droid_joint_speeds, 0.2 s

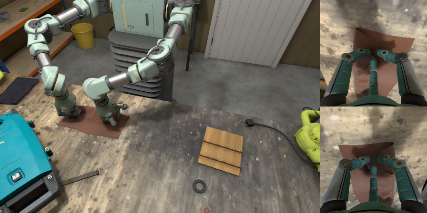R joints 87 28 -106 78 -118 99 52, 540 -209 25, -14 -12 -98, -83 55 5, 19, tips 0 -18 146, 15 9 146, -15 9 146. L joints 85 4 -105 66 -113 99 71, 524 9 24, -15 10 -98, 77 64 -6, 19, tips 0 18 146, 15 -8 146, -15 -9 146. Torso joints 308. Base. Camera 1035 388 787, -64 -18 -74, -28 96 1

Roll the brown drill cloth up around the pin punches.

[0.00, 0.00, 0.00, 0.00, 0.00, 0.00, 0.00, 0.83, 0.000, -0.013, 0.001, 0.011, 0.003, 0.000, -0.007, 0.008, -0.001, 0.00, 0.00, 0.00, 0.00, 0.00, 0.00, 0.00, 0.84, 0.000, 0.009, -0.001, 0.010, -0.008, -0.001, -0.007, -0.003, -0.001, 0.000, 0.000, 0.000, 0.00]
